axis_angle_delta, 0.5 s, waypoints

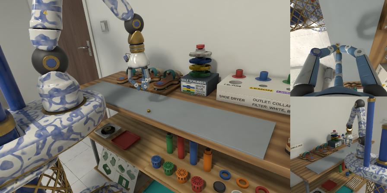R 337 -147 116, 0 -1 -100, 78 -62 1, 10, tips 0 -13 147, 10 6 145, -13 8 146. Base. Camera -159 -640 370, 66 64 -40, 66 -74 -10

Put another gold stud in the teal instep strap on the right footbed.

position: 7.5 8.5 0.1; rotation: 0.02 0.01 1.00 27.3; gripper: 0.0; thumb: 0.0 0.3 -0.1; index: -0.1 -0.1 0.0; middle: 0.2 -0.4 -0.1
base: 0.0 0.0 0.0
